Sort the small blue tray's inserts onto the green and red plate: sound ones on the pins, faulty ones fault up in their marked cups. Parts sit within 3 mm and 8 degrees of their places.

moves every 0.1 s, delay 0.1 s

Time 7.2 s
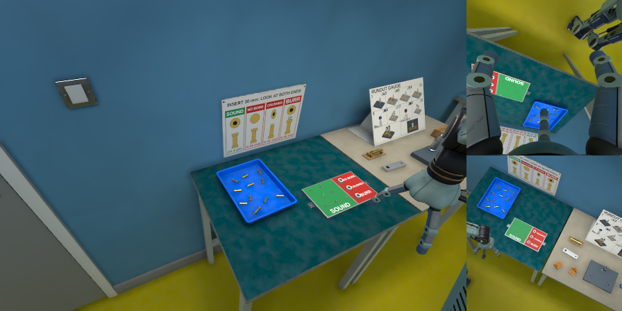C540 R612623336501600500405501470142t500418647i571541647m429541647e562520276

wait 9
Rt500501500i499500500m501500500
R500501500t500512500i490494500m510494500
R500502500
Rt500511499i491495499m509495499
Rt500507499i491495499m509495499
Rt500506500i490495500m510495500
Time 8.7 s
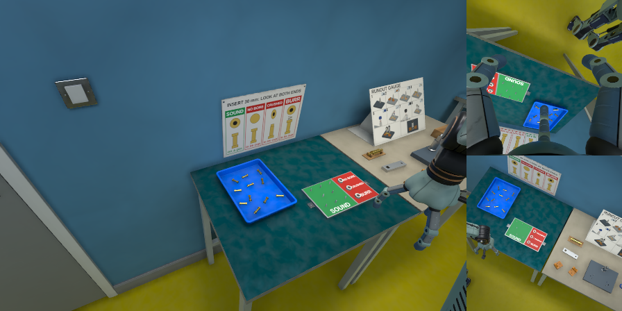C540 R612624336501600500405501470122t500431647i560534647m440534647e562520276

Rt500505500i490494500m510494500
Rt500505500i489494500m511494500
Rt500507500i490494500m510494500
Rt500508500i490494500m510494500
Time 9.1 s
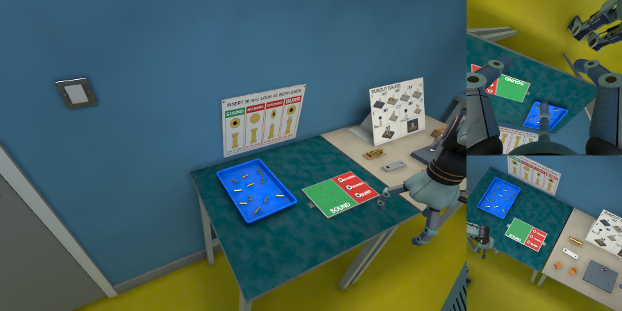C540 R612624336501600500405501470098t500438646i547527647m453527647e562520276

Rt500509500i490494496m510494496 B501498501
Rt500509500i490494493m510494493 B503494502
Rt500509500i489494488m511494488 B506489503
Rt500510498i489494489m511494489 B509484503
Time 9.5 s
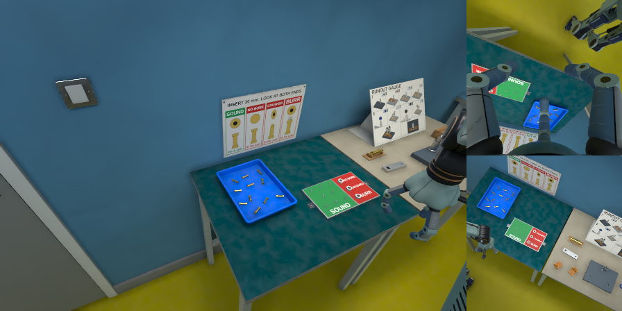C540 R612623336501600500405501470074t500448646i536521643m464521643e563520277

Rt500512493i490494493m510494493 B512480505
Rt500512490i491494497m509494497 B514476506
Rt500512488i490494499m510494499 B516472507
Rt500511493i495497500m505497500 B517470507
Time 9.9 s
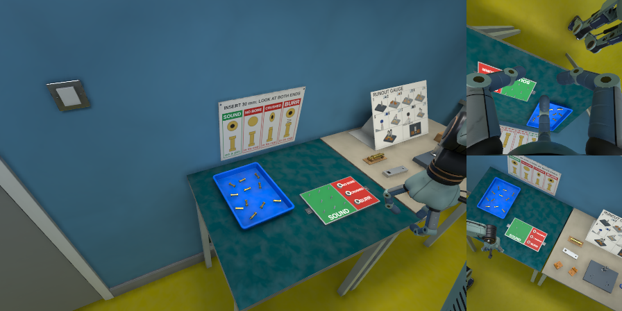C540 R612623336501600500405501470046t500462640i524514633m476514633e563520277

Rt500508496i495498500m505498500 B519468508
Rt500506499i497498500m503498500 B520465509
Rt500505499 B521464509
Rt500504500 B522463510
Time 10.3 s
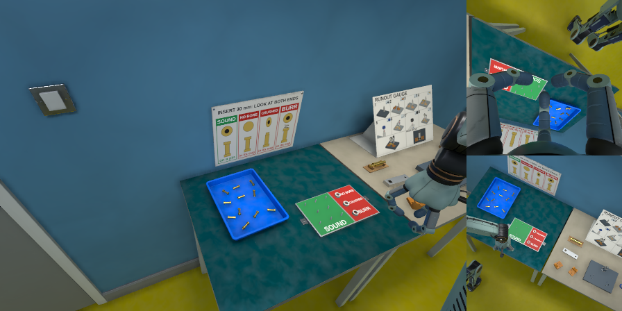C540 R612623336501600500405501470028t500474633i517510633m483510633e563520276

Rt500503499i499499499m501499499 B522463510
Rt500506498i494497496m506497496 B521464509
Rt500501499i498499499m502499499 B520464509
Rt500505498i494497496m506497496 B519466508
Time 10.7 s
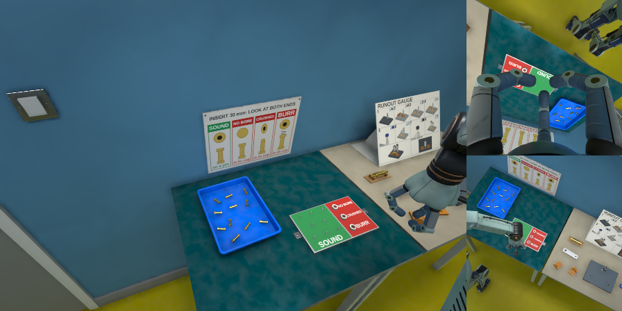C540 R612624336501600500405501470021t500479632i515508632m485508632e562520276

Rt500500501i501501501m499501501 B518468508
Rt500504499i497498498m503498498 B517472507
Rt500500502i505503503m495503503 B515475507
B513478506
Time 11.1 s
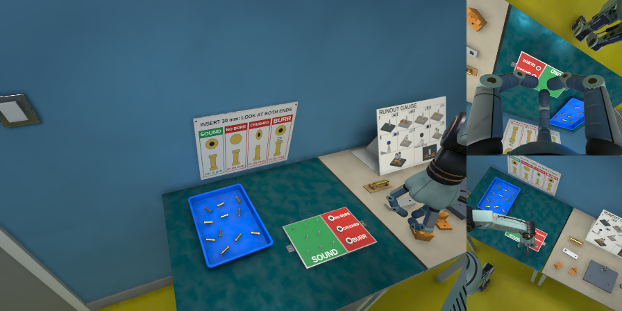C540 R612624336501600500405501470013t500482631i511506630m489506630e563520277

B510482505
Ri502501501m498501501 B508486503
B505491502
B502496501
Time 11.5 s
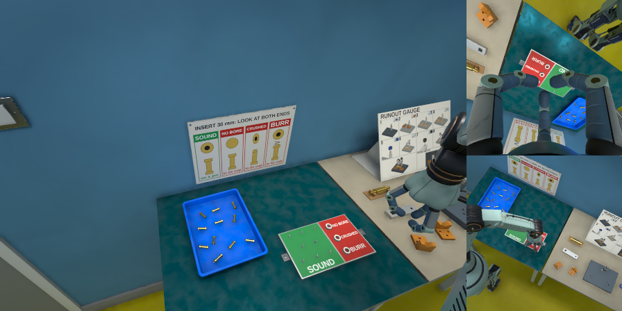C540 R612624336501600500405501470020t500482633i516509632m484509632e562520276

hold
hold
hold
hold
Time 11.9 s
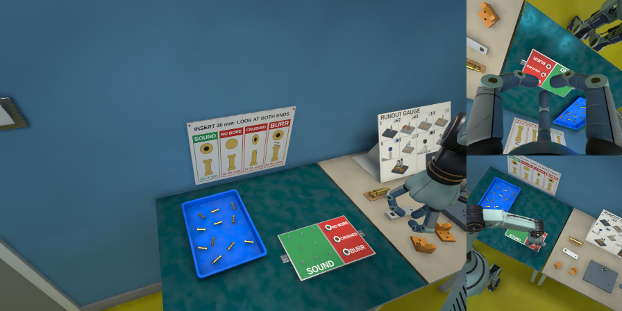C540 R612624336501600500405501470020t500482633i516509632m484509632e562520276

hold
hold
R491499501500499500500
R480497503500498500500
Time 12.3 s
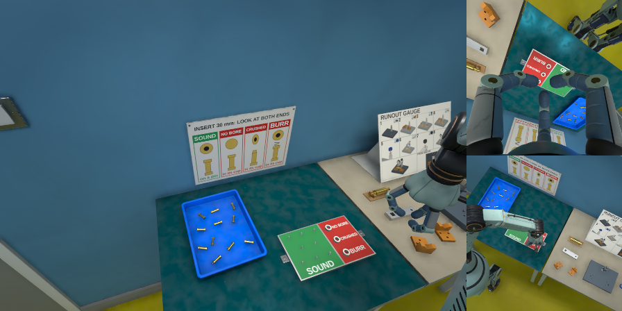C540 R612624336501600500405501470020t500482633i516509632m484509632e562520276

R470496505500496500500
R463496506500494500500
R456498507500493500500
R451499508500492501500
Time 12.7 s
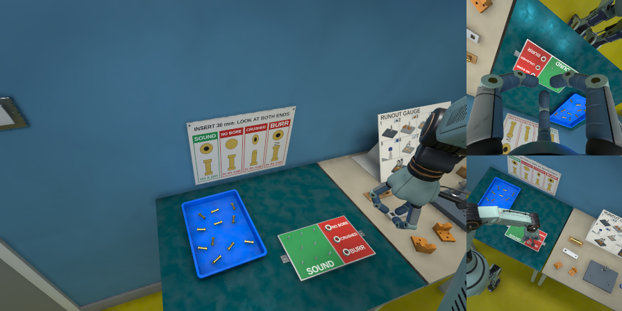C540 R600622338501600500407501464020t500482633i516509632m484509632e557518273

R448501508500491501500
R448503509500491501500
R449505509500491501500
R449507509500491501500
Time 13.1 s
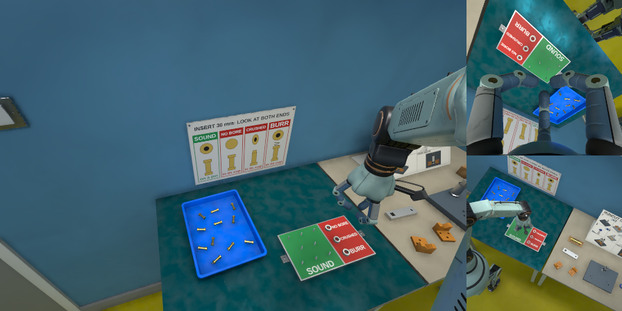C540 R575623342501600500413501451020t500482633i516509632m484509632e550517270

R450510508500491501500
R451513508500491501500
R451515508500491501500
R451518508500491501500
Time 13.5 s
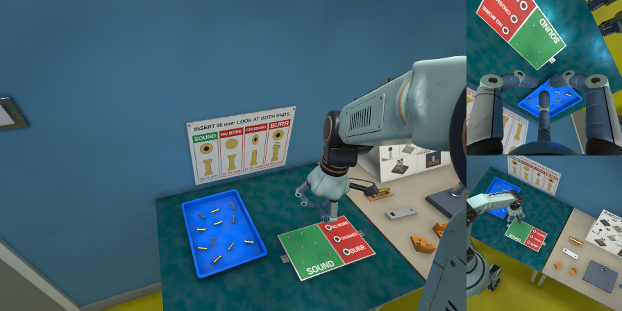C540 R553628346501600500420501440020t500482633i516509632m484509632e547518273

R452521508500491501500
R453523508500491501500
R455526509500492501500
R456529508500492501500
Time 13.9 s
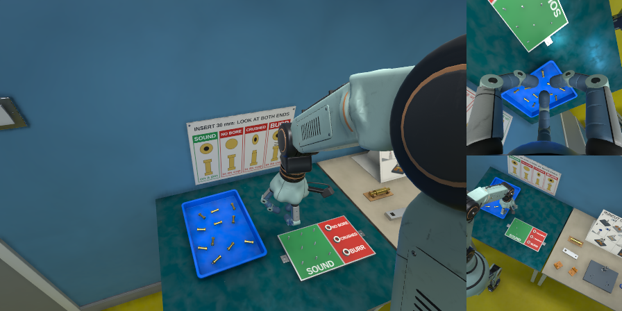C540 R534636349501600500428501431020t500482633i516509632m484509632e543521280

R458532507500493501500
R461533507501494501500
R463537507501494501500
R465538507500494501500
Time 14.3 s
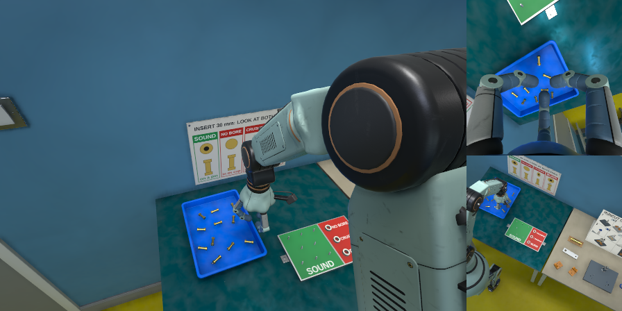C540 R514651352501600500437501423020t500482633i516509632m484509632e533530294

R469539506500495501500
R472538505501496501500
R478533504
R485525503500499501500
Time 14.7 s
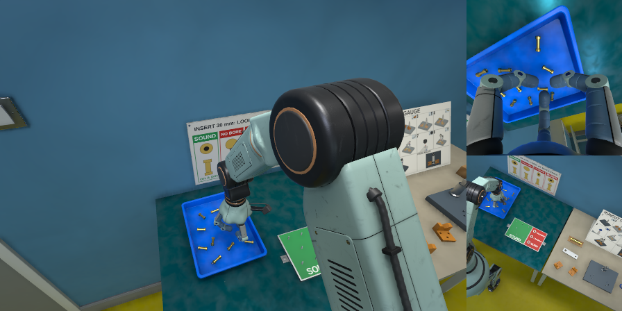C540 R501667355501600500442500418020t500482633i516509632m484509632e524540303

R493514502500499501500
hold
hold
hold
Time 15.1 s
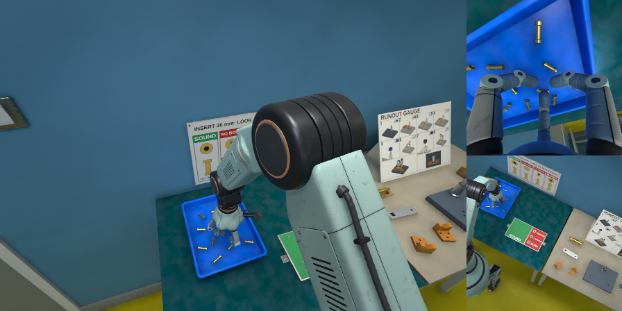C540 R498673355500600500443500418020t500482633i516509632m484509632e522543305

R501506500501501500500
R503512500501501499500
R504515500501501499500
R505515500502502499500
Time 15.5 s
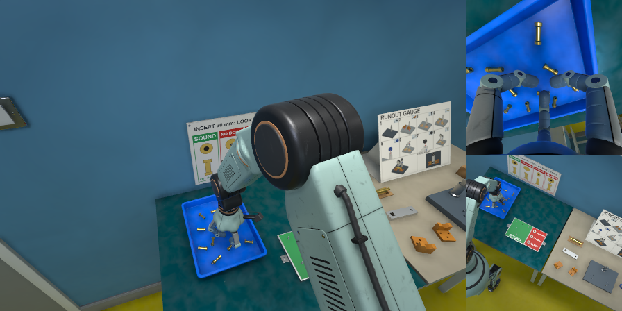C540 R498676355501600501442501418020t500482633i516509632m484509632e522545307

R504514500
R504514500501501499500
R504514499501501499500
R503512498t500506500i496498501m504498501
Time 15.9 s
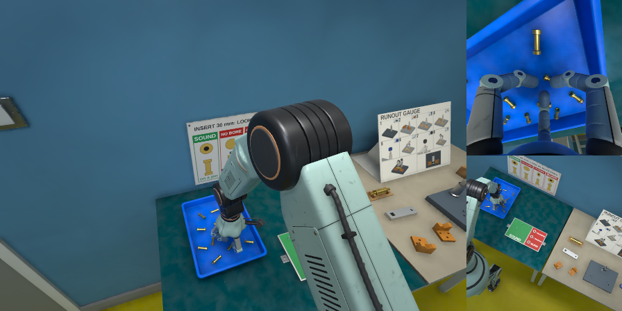C540 R500681355502600502441503419020t500482633i516509632m484509632e521547309

R502509498
R501505500i496498500m504498500
R500502500t500505500i495497500m505497500
Rt500504500i496497500m504497500
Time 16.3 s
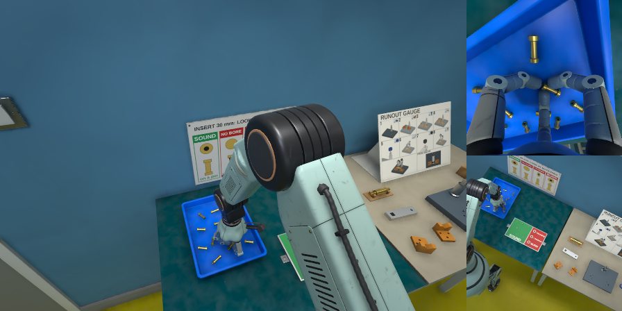C540 R501685355502600503440504420011t500487633i512507633m488507633e520549311

Rt500505500i498499500m502499500
Rt500501498i497499498m503499498
Rt500503496i494497495m506497495
R500502500t500505495i491495493m509495493
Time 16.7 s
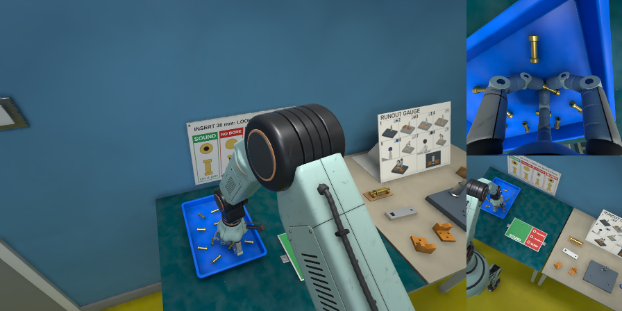C540 R501685355502600503440504420007t500490633i510506633m490506633e520549311

R501500500i492495494m508495494
R504496499501501499500
R507491498501501497500
R510487496502502495500
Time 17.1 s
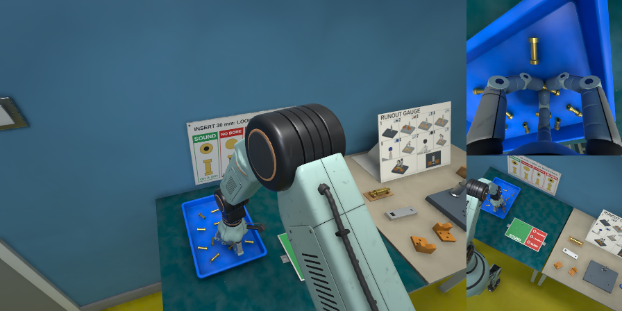C540 R502685355503600504440505420005t500490632i509505631m491505631e521548310

R514484495503504493500m506497496
R520481493504505490500
R525481491506506486500
R531482489509508482500
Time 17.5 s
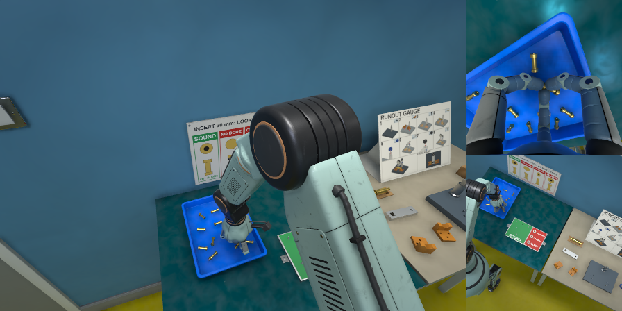C540 R508678352513599507437514424005t500490632i509505631m491505631e522543305

R535483488511510479500
R539486487514512477500
R542489486516512475500
R543493486518511474500
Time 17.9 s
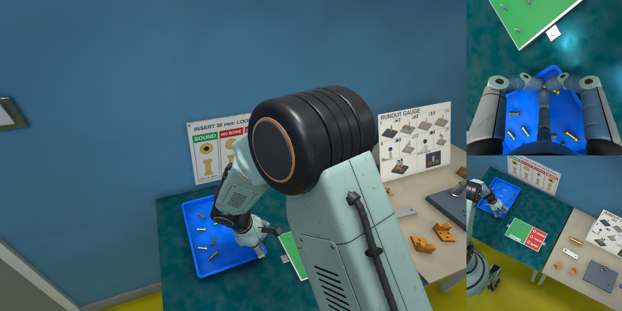C540 R524671348543589518435544438005t500490632i509505631m491505631e520539300

R544497486519510474500
R543500486520509475500
R541502487519507477500
R536504488517505480500
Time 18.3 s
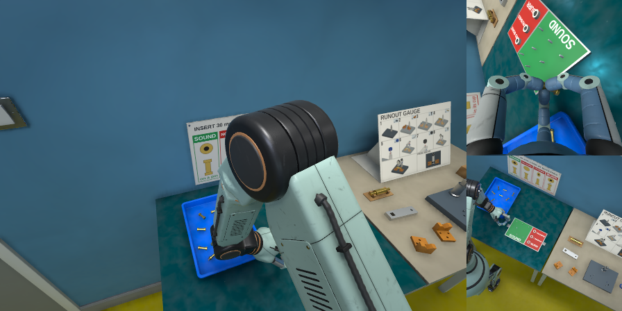C540 R544668342574560530450579465005t500490632i509505631m491505631e513546304

R531504490514504484500
R524504492510503489500
R517504494506501493500
R509503496503500496500
